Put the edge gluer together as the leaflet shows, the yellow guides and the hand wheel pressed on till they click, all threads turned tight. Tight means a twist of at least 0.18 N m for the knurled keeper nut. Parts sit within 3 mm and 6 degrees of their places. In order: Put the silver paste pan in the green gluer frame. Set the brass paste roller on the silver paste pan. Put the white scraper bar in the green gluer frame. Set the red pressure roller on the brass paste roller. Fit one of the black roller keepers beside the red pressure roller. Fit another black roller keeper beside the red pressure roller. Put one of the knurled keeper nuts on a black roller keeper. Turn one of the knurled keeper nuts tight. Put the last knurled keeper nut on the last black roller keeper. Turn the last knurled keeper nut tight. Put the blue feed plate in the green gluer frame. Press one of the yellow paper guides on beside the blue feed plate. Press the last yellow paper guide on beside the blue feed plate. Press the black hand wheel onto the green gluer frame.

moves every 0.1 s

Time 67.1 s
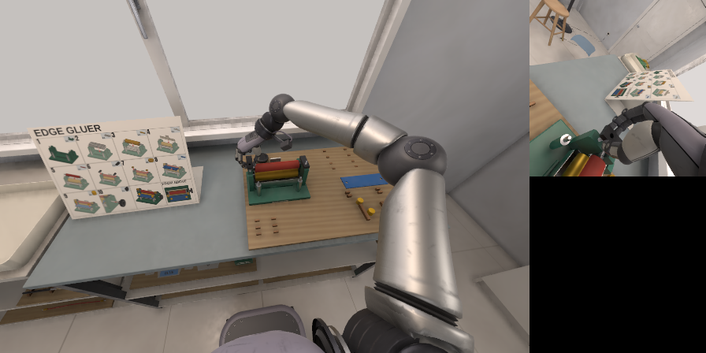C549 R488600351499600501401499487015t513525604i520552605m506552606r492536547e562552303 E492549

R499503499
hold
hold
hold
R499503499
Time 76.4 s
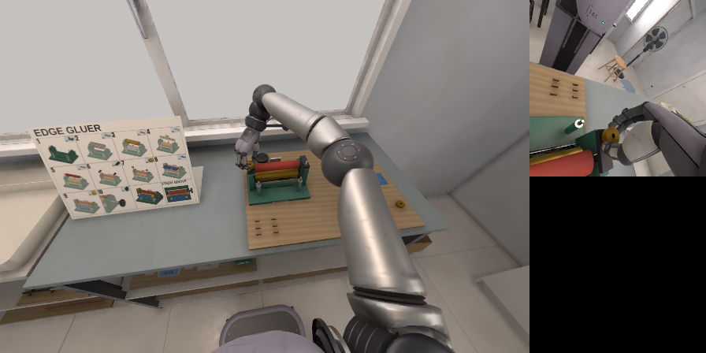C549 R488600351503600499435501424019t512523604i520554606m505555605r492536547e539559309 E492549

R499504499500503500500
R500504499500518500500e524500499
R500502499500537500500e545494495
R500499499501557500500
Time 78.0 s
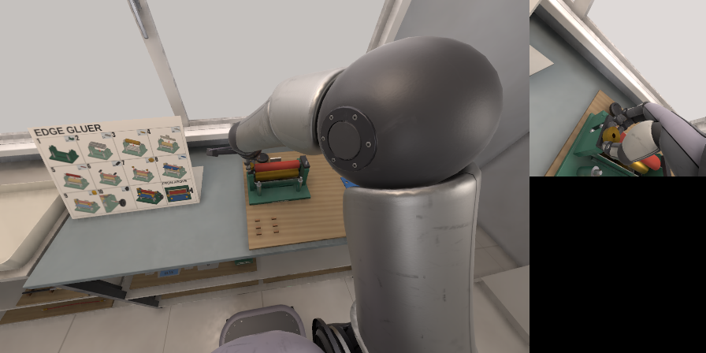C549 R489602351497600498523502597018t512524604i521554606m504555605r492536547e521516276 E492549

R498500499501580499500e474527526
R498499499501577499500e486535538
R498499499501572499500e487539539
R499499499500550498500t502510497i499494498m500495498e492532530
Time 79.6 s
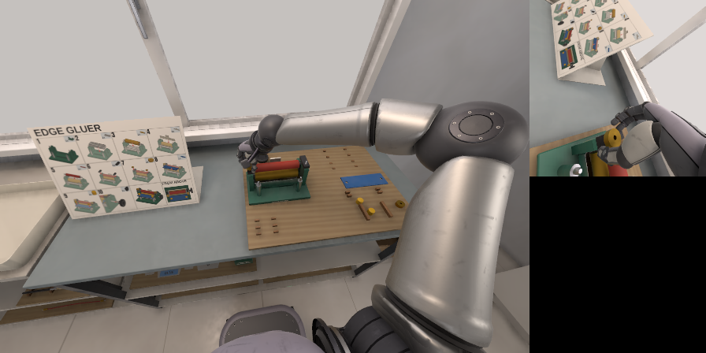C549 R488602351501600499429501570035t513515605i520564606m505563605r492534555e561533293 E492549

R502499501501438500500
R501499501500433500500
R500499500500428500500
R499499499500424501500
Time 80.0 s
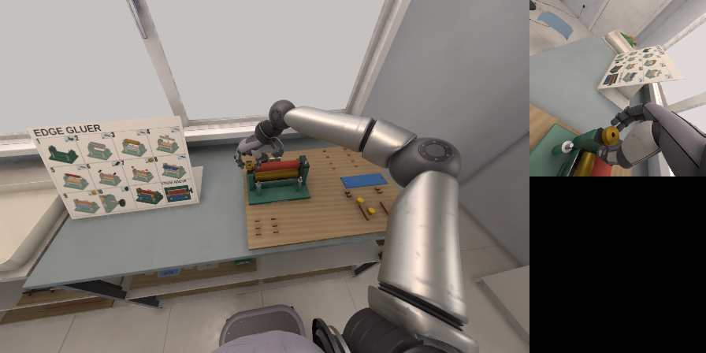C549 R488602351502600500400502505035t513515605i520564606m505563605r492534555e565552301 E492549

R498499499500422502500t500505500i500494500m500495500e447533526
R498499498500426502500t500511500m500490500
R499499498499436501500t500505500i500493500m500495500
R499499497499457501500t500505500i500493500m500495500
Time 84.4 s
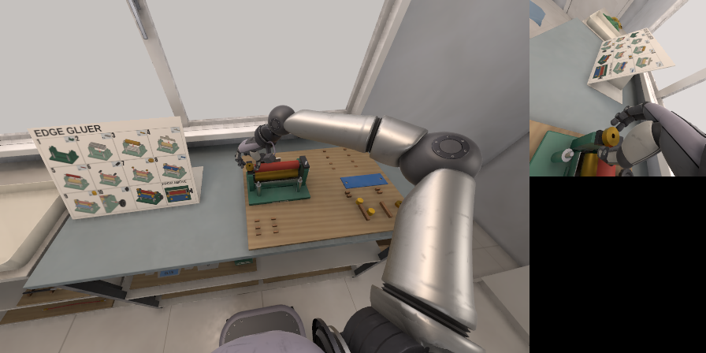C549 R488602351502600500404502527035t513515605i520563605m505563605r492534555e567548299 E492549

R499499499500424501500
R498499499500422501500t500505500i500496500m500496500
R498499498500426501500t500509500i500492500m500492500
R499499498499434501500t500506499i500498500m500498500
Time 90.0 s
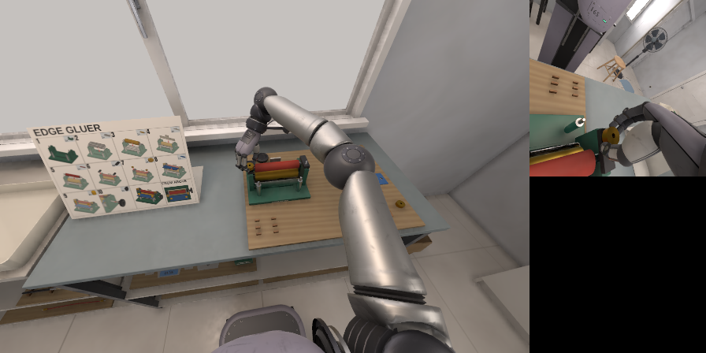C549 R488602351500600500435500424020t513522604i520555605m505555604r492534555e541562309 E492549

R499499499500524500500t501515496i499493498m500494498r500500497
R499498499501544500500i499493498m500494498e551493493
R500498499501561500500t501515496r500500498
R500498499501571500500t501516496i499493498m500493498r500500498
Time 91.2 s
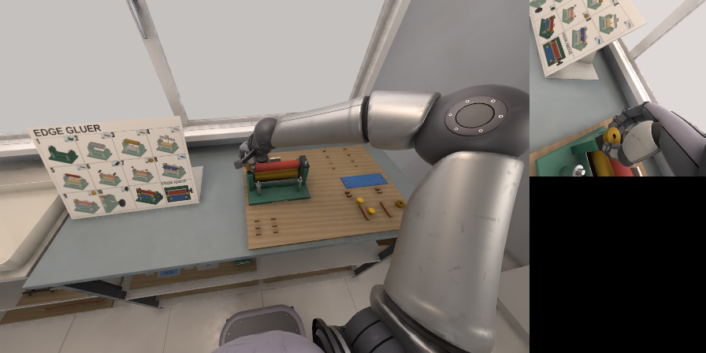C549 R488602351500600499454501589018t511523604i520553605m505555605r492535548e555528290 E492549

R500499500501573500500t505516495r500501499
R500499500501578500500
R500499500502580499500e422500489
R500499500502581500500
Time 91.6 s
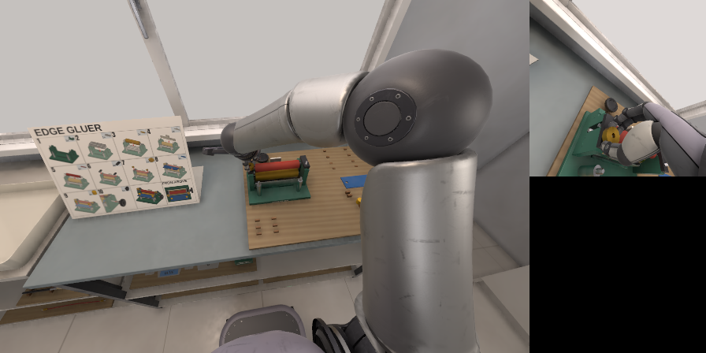C549 R489602352500600500536500593019t513523604i520554605m505554604r492536547e529519283 E492549

R499499499501579500500
R498499499500574500500e455534517
R498499498500562500500t501513497i499495499m500496499e472536523
R498499498500526500500t501504499i500498499m500498499
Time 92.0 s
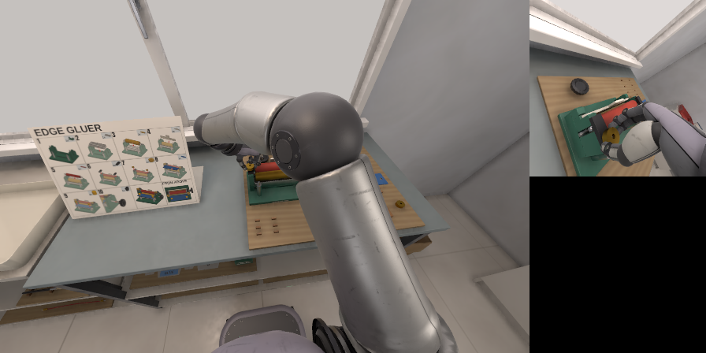C549 R489602351500600501591500541019t512522604i520554605m505555605r492536547e513528287 E492549

R499499498500487500500t501499500i500501500m500501500e513495502
R500499499499453500500t501497500i500502500m500501500
R500499499499434500500t501497500i500503500m500503500
R499499498499425500500t500496500i500504500m500504500e554473490
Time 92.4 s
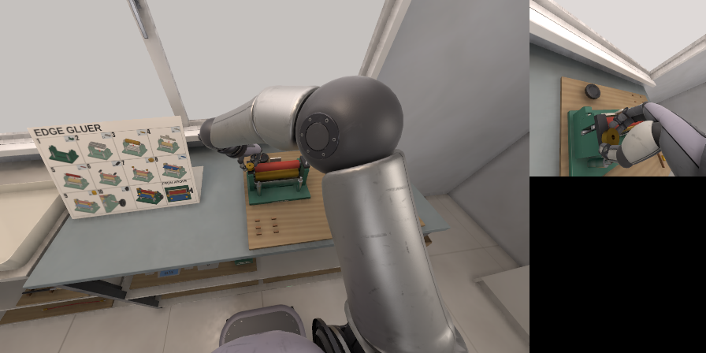C549 R489602352500600500564500577025t514518604i520556605m505557605r492536547e519524286 E492549

R499500497500421500500t499495500i500507500m500506500r500499504
R498500497500420500500t499497500e573495504
R498500497500421500500m500503500r500500505
R498499498500427500500m500502500r500499505e583530522
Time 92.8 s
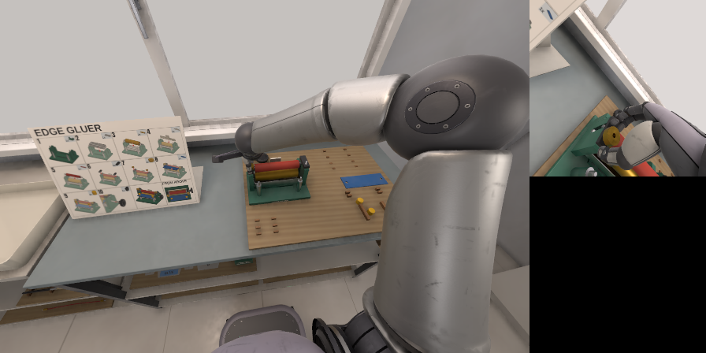C549 R488602351501600499481501598034t513515604i520562605m505562605r492535552e540521286 E492549

R499499499501433501500
R500499501501438501500
R501499502501440501500r500500501
R501499501501440500500r500500501
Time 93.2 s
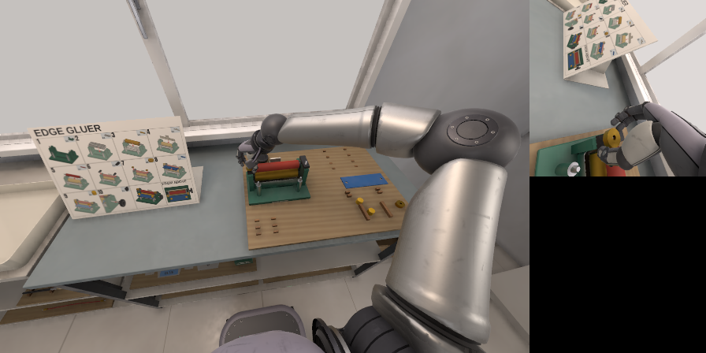C549 R488602351501600500423501564035t513515604i520562605m505563605r492534555e562536294 E492549

R501499501500436500500
R501499500500431500500
R500499500500426501500e475548528
R499499499500422501500
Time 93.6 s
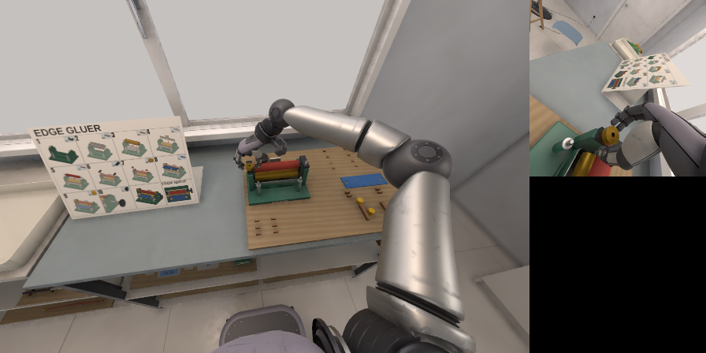C549 R488602352502600500400502494035t513515604i520563605m505563605r492534555e564554302 E492549

R498499498500424502500t500509500i500492500m500491500
R498499498500429501500t500502500i499500500m500499500
R499499497500446501500t500508499i499497500m500497499r500500499
R499499497500467501500t500503500i500496500m500496500r500499500
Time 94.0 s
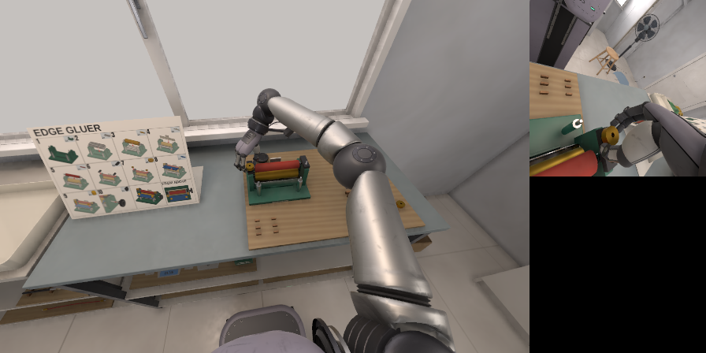C549 R488602351500600500429500429026t513521604i520559605m505559604r492534555e546561309 E492549

R500499498500485500500i500496500m500496500r500500501
Rt500497501i500496500m500497501r500500501
Rt500501500i500499500m500501500
Rt500508498i500497499m500497499r500500498
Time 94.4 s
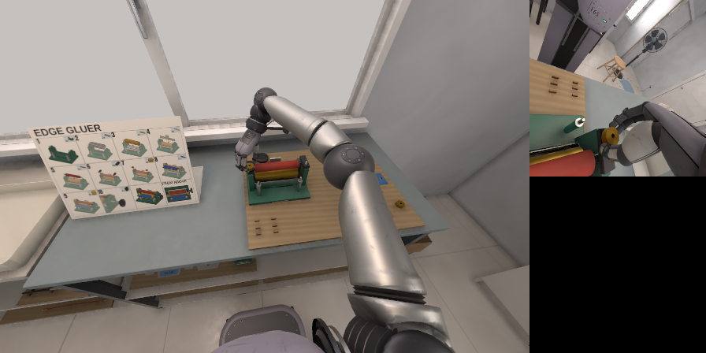C549 R488602351500600500435500424023t513520605i520556605m505556605r492534556e541562310 E492549

R500499499500504499500t501513497i499495499m500495498
R500499499500520500500t501512497i499494498r500500497e526499498
R500499499501540500500t501513497i499493498m500495498
R500499499501559500500i499493498m500495498r500500498
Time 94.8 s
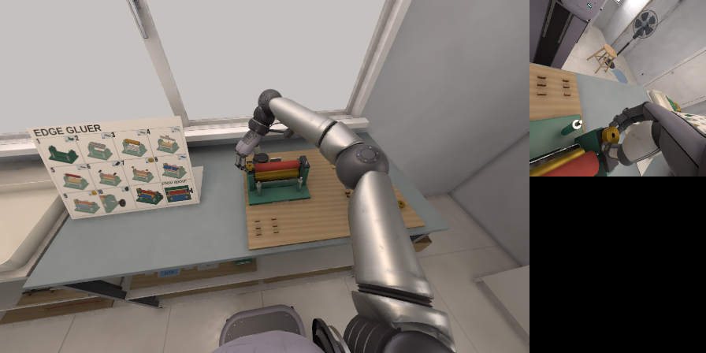C549 R488602351501600501418501442019t512523604i520555605m505554604r492534553e547561309 E492549

R500498499501570500500r500500498
R499499499500575501500t503514496i499492498m500494498r500500498e556474475
R499499499500575502500t503516495i499490497m500492497r500500498
R499499498500571502500r500500498
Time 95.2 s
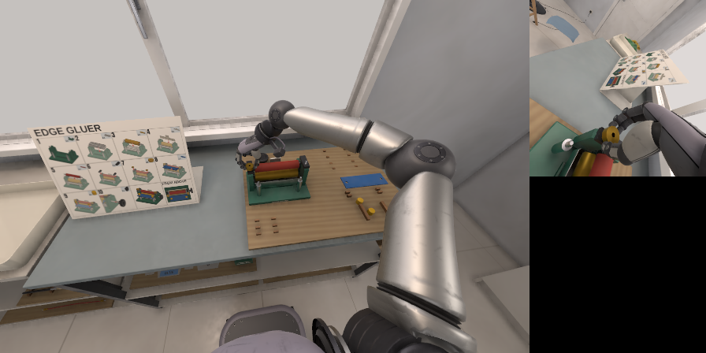C549 R488602352502600500402502519018t512523604i520555605m506554604r492534550e565553302 E492549

R498499498501567502500t503517495r500500498
R498499498500563502500r500501498
R498499498500562501500
R499499498500562501500e436434467
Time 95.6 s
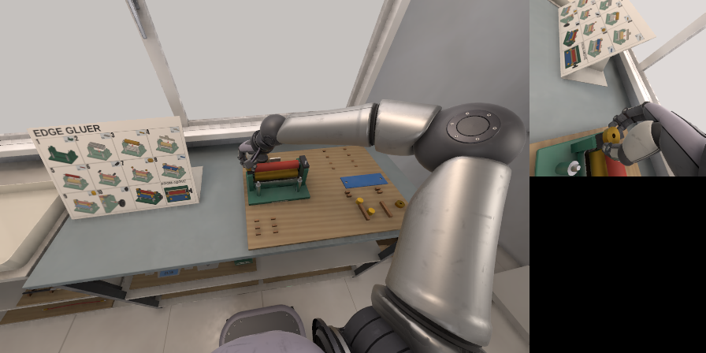C549 R488602351501600499437501578018t510523604i520554605m506554604r492535548e560534293 E492549

R499499499501566500500t506518495r500501499
R499499499501572500500
R500498500502577499500e415480478
R499498500502580499500
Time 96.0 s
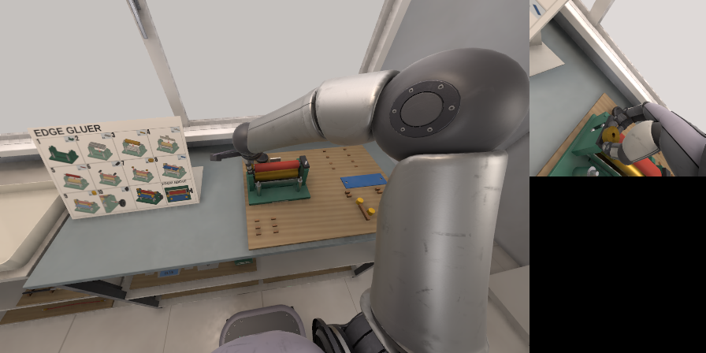C549 R488602351500600499510501599018t511524604i521555605m506554604r492536547e536519284 E492549

R499499500502580499500
R498499499501580499500e439525507
R498499499501575499500t505519494m499493498r500501499e452534516
R497499499500567499500t505516495i498492498m499494498e467538523
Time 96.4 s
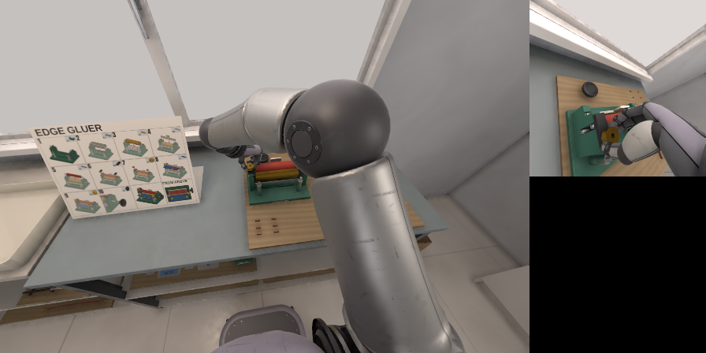C549 R489602352500600500582500558018t512522605i520554605m505553604r492536547e516524285 E492549

R498499499500534499500t502507498i499497499m500498499r499500500
R498499499500496500500t500499500i500501500m501500500r500499501e507500503
R498499499500459500500t500498500i501502500m501502500e526480492
R498499499500437500500t501497500i501503500m500503500
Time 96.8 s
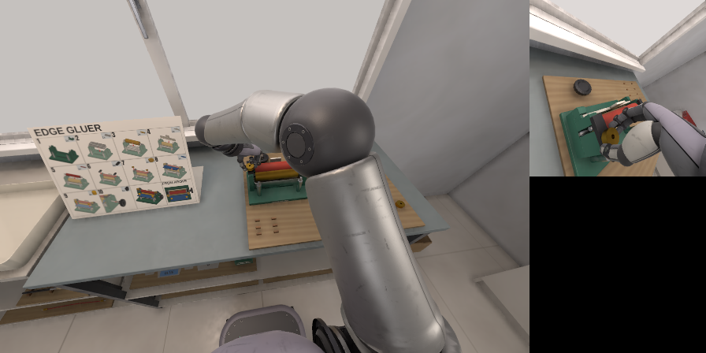C549 R489602352500600501580500560023t512520605i521556605m506555605r491535548e516527287 E492549

R498499499499426500500t500497500i500504500m500504500
R498500498499422499500t500495500i500506500m500506500r500499503e561480494
R498500497499420500500i499505500m500506500r500499505
R498500497500420500500r500499505
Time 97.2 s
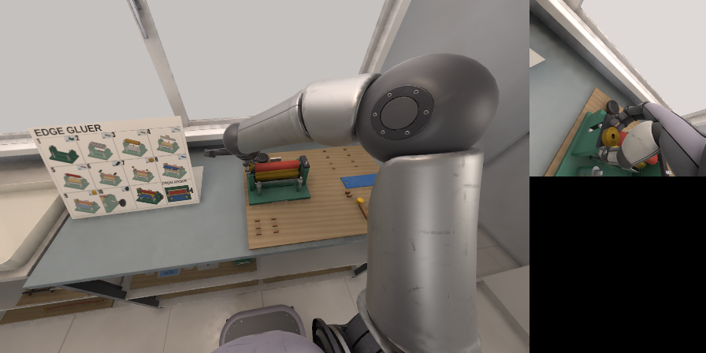C549 R488602352501600499508501600034t512515605i520562605m506562605r492534551e533520285 E492549

R498499498500425501500t500500499r500499504e583525520
R499499499501432501500t500501500r500500503
R500499500501438501500i500501500r500500502e572556528
R501499501501440501500
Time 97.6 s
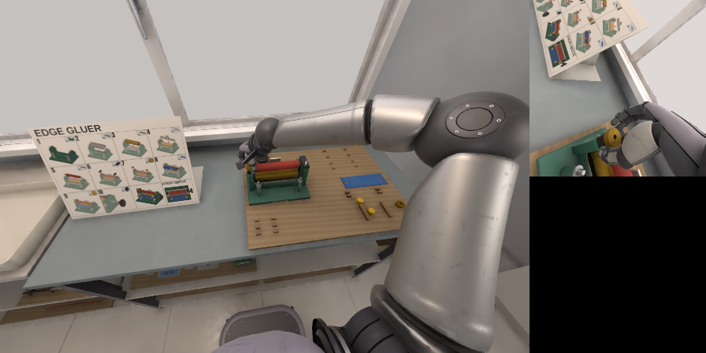C549 R487602351500600499437501578034t512516605i520563605m506563605r492534555e557530292 E492549

R501499501501440500500r500500501
R501499501501437500500
R501499500500432500500
R500499500500427500500
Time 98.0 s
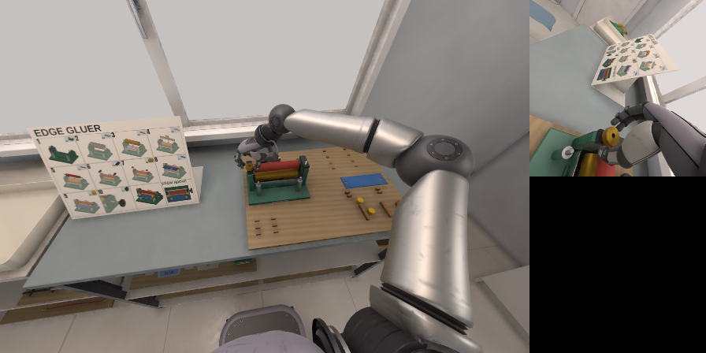C549 R488602351502600500402502519035t512516605i520563605m506563605r492534556e567549300 E492549

R499499499500422501500e458540528
R498499499500423502500t500505500i500493501m500493501
R498500498499428502500i500489501m500490501
R499499498499442501500t500505500i500495500m500495500
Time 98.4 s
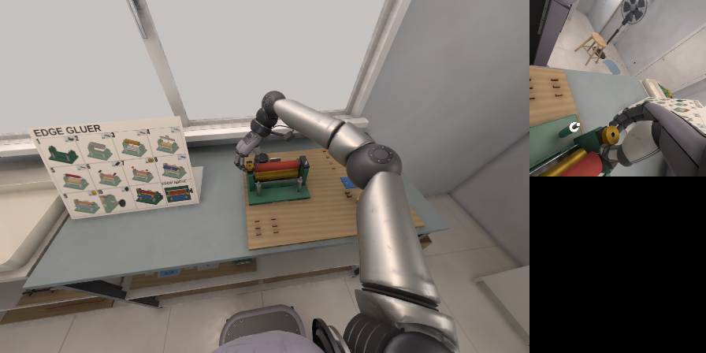C549 R488602351500600500419500441024t512520605i520557606m506556606r492534556e552560308 E492549

R499499497500463501500t500505500i500495500m500495500
Rt500505500i500498499m500499500
Rt500506499i499494499m500496499r500500499
R500499499500498499500t501513496i499492498m499494497r500500498
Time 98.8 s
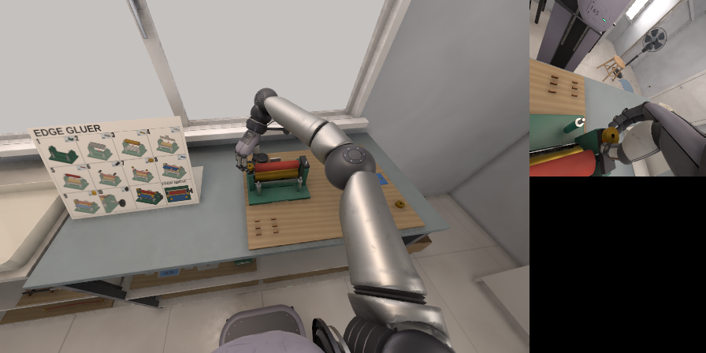C549 R488602351499600500435500424021t512521605i520554606m506555606r492534555e541562310 E492549

Rt502518494i499490497m499491496r500500497
hold
Rt501519494i498489497m500490496r500500498
R500499499501502500500r500500498
R500499499501517500500r500500498
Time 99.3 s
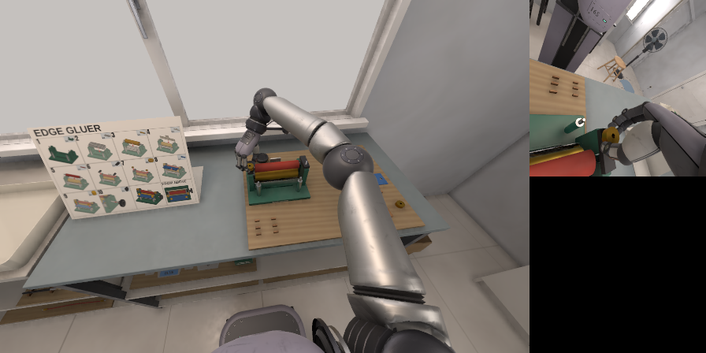C549 R488602351500600500435500424018t513522604i520553606m505554605r492534552e541562310 E492549

R500499500501536500500
R500499500501555500500t501518495i498491497r500500498e561490488
R500499500500568500500
R500499500500575501500t501516495m500491497r500501498
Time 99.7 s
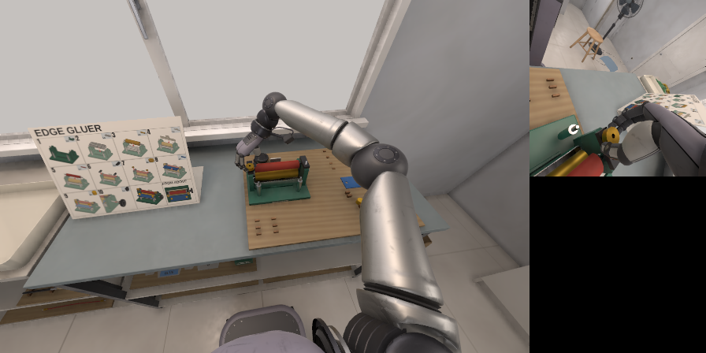C549 R488603351502600501407502463019t513522605i520553606m505554605r492534550e556559307 E492549

R500499499500577502500t501515496r500501498
R500499499501573502500i499492498m499492497e527456472
R499499499501568502500t501514496r500501499
R499499498501564502500r500501499e479434471
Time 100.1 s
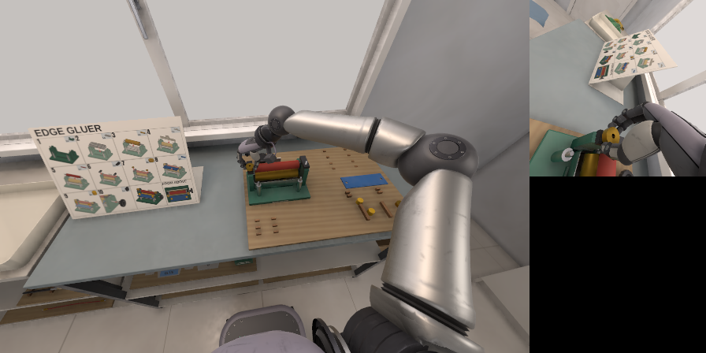C549 R488603351502600500409502542019t512522605i520553606m505554605r492535548e567546298 E492549

R499499498501562501500t501513496i499493498m500492497
R500499499501561501500
R500499499500565500500t503513497e424442466
R501499499501570500500t504514496m500491497
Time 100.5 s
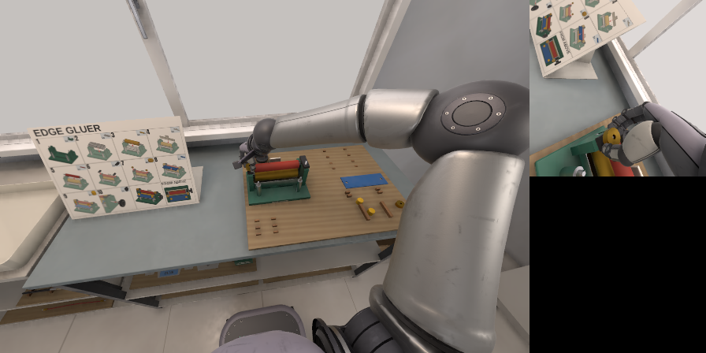C549 R488603351501600499456501590019t510522604i521552606m505555606r492536547e550524288 E492549

R501499499501576500500
R501499499502579500500t504515496i498493498e421495486
R500499499502580499500
R499499499501580499500e439524507
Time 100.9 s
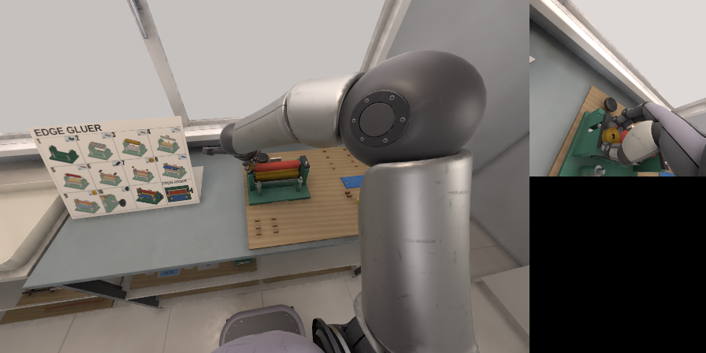C549 R489602352500600500538500593019t512522604i520553606m505554606r492536547e526520283 E492549

R499499498501576499500t502515496
R498499498500570500500t502514496m500493497e468538524
R498499497500541500500t501507499i500497499m500496499e489526521
R498499498500502500500t501500500i500501500m500499500
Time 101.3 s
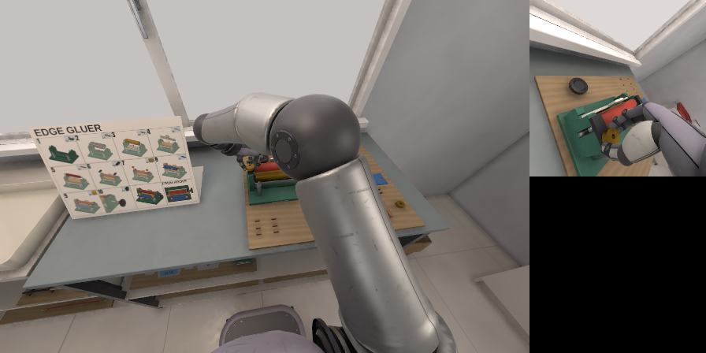C549 R489602351500600500592500540019t512522604i520553606m506554606r492536547e513530288 E492549

R499499498500465500500t501498500i500501500m500501500e526483495
R499499499500440500500t501497500i500503500m500502500
R499499498500427500500t500496500i500503500m500504500e552472489
R499499498499422500500t500493499i499510499m500509499r500499502
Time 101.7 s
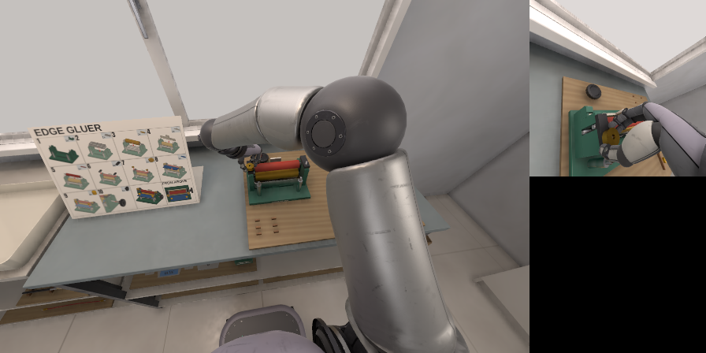C549 R489602352501600500562499578025t513518605i521556606m506557606r492536547e523523286 E492549

R499499497499420500500t500495500i499508499m500507499r500498505
R499500497499421500500t500499500r500498505e576505508
R499500498500425501500i500501500r500499505
R499499499501431501500r500500504e579539523
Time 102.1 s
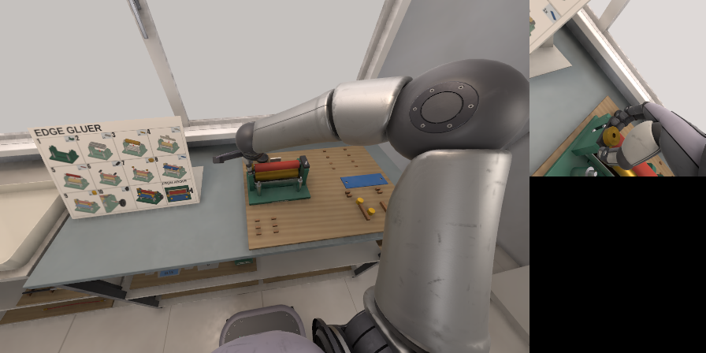C549 R488603351501600499480501598036t513515604i520564605m506564605r492534552e545523288 E492549

R500499500501436501500
R500499501501440500500
R501499501501441500500r500500501
R501499501501440500500
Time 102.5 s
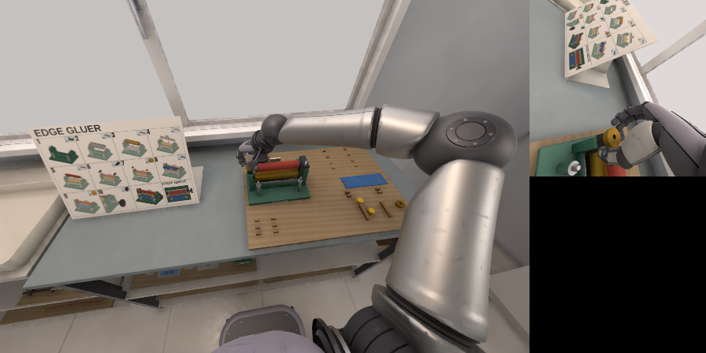C549 R488603351501600499422501563036t513515604i520563605m506564605r492534555e564539296 E492549

R501499500500434500500
R500499500500429501500e485552527
R499499500500424501500
R498500499500423502500t500505500i500495500m500495500
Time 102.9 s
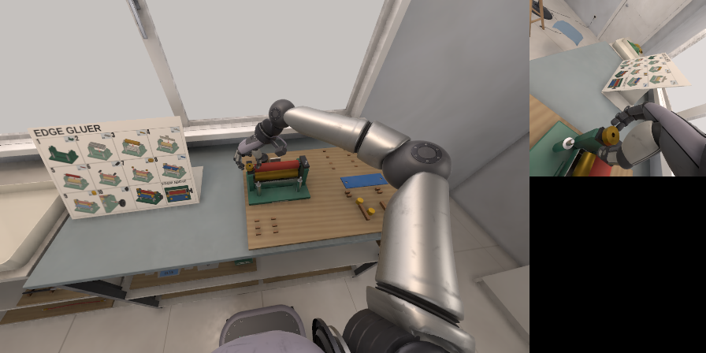C549 R488602351502600500400502494036t513515604i520563605m506564605r492534555e563556304 E492549

R498499498500426502500t500508500i500492500m500491500
R498499497499436501500t500506499i500498499m500498499
R499499497500456501500t500502500i500497500m500497500
Rt500499500i500496500m500495500
